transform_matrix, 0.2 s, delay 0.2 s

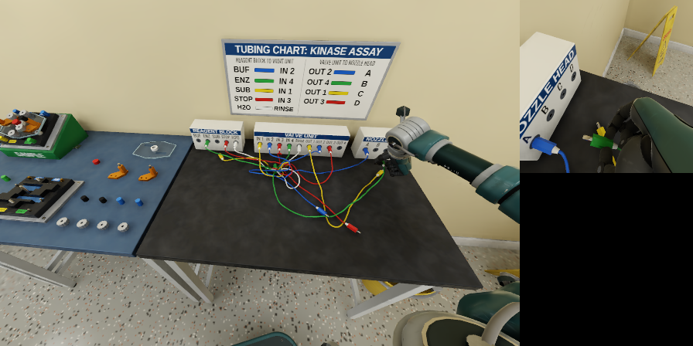R 510 -568 53, 49 12 -87, -33 -89 -31, 0, tips 16 36 106, 19 57 106, 6 45 63, -10 43 55, -22 42 50. Base. Head -14 46. Camera 130 -26 536, 67 -16 -72, -24 -97 0
matrix: 0.807 -0.334 0.487 0.510 -0.438 -0.891 0.116 -0.568 0.395 -0.307 -0.866 0.053; gripper: 0.000; thumb: 0.016 0.036 0.106; index: 0.019 0.057 0.106; middle: 0.006 0.045 0.063; ring: -0.010 0.043 0.055; little: -0.022 0.042 0.050
base: 0.000 0.000 0.000
head: -0.245 0.803

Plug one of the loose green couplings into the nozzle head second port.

matrix: 0.786 -0.345 0.513 0.542 -0.452 -0.887 0.097 -0.584 0.421 -0.308 -0.853 0.036; thumb: 0.021 0.055 0.095; index: 0.022 0.040 0.095
base: 0.000 0.000 0.001
head: -0.247 0.802
